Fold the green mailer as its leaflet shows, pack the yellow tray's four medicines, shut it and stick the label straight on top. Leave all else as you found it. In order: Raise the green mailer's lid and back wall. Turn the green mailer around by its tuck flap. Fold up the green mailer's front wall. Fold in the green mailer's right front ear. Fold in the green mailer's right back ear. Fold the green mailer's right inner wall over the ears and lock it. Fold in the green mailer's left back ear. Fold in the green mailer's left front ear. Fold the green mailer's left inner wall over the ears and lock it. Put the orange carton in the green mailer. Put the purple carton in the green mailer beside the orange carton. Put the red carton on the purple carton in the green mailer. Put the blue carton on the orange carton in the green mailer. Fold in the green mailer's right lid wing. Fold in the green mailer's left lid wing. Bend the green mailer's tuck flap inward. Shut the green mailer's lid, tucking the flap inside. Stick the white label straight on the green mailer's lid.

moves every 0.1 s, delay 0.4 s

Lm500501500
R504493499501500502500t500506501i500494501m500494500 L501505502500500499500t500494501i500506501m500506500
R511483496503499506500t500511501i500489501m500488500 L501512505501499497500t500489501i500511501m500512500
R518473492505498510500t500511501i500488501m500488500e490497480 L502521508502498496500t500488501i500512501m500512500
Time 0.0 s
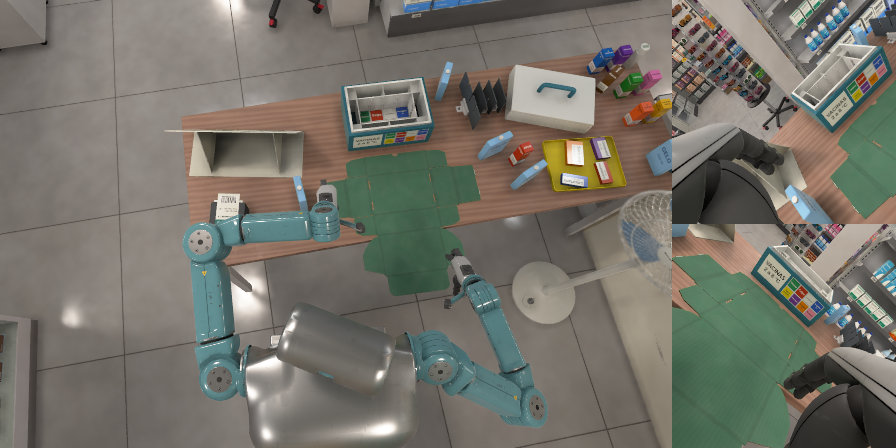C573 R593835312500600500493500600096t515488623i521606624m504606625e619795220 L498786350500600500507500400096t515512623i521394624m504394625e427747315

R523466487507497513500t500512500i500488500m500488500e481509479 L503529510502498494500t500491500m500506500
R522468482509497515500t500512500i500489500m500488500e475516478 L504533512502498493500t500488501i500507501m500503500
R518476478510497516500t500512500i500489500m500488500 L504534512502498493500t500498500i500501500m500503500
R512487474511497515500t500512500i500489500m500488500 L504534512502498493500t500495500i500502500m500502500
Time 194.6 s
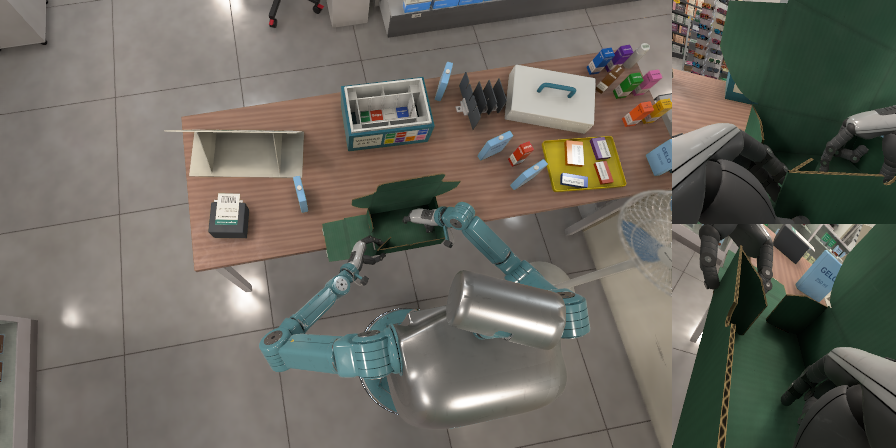C573 R574870362499600501408498540049t515501624i515586626m506544572e650836308 L542865339585549519518507402024t515471623i521434625m504432625e463815256

Li500503500
Lm500502500
hold
Lt500496499i500502499m500501500
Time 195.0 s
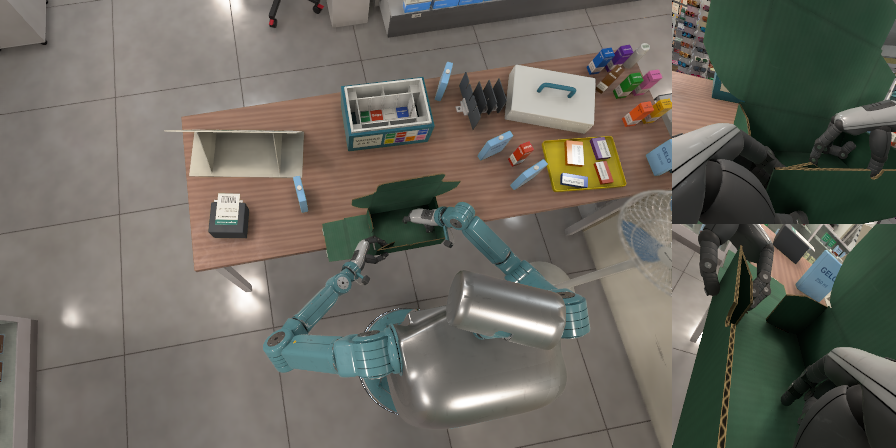C573 R574870362499600501408498540049t515501624i515586625m506544572e650836308 L545865339586548515513508401016t515467623i521437624m504435625e465817256

Li500503499m500502499
Lt500495499
Lt501495499
Lt501494499
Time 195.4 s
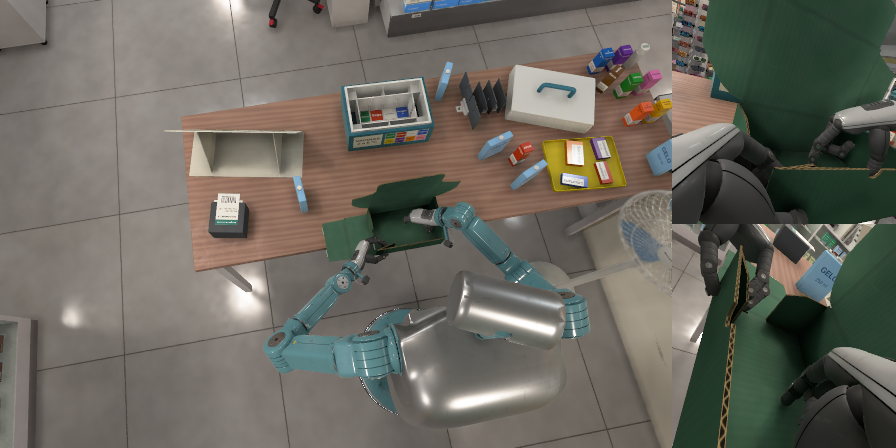C573 R574870362499600501408498540049t515501624i515586625m506544572e649836308 L545865339586548515513507401013t515466623i521439625m504437624e465817256

Lt501493498i500503499m500501500
Lt501491498i500505499m500502500
Lt501490497
Lt501489496i499506498m500502499
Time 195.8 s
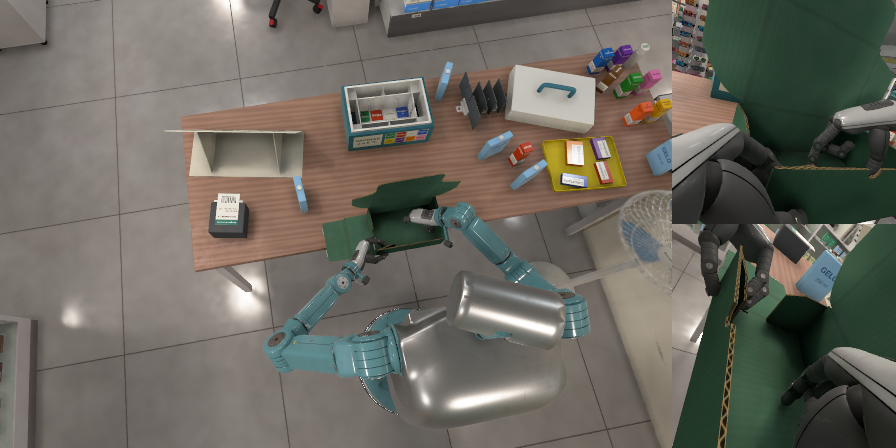C573 R574870362499600501408498540049t515501624i515586625m506544572e649836308 L545865339586548515513507401010t515465623i521441624m504439624e465817256

Lt501489496
Lt502488496i499507498m500503500
hold
hold
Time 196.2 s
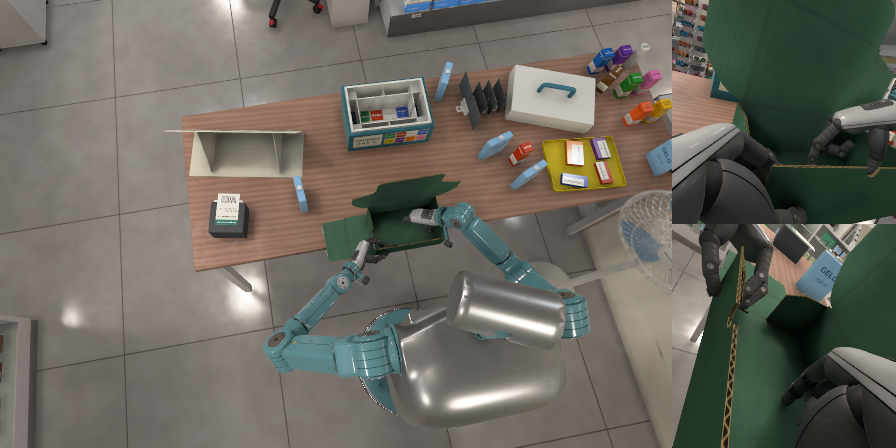C573 R574870362499600501408498540049t515501624i515586625m506544572e649836308 L545865339586548515513507401007t515463623i521443624m504441624e465817256

Li500507498m500502500
Lt501491498i500505498m501500500
Lt501494499i500503499
Lt500497500i500502500m500498501
Lt500498500i500501500
L498501503499498500500t500499500i500501500m499500500
L496501502499497500500t500500499i500500499m500501499
L493501502499496500500t500500499i500499499m500500499
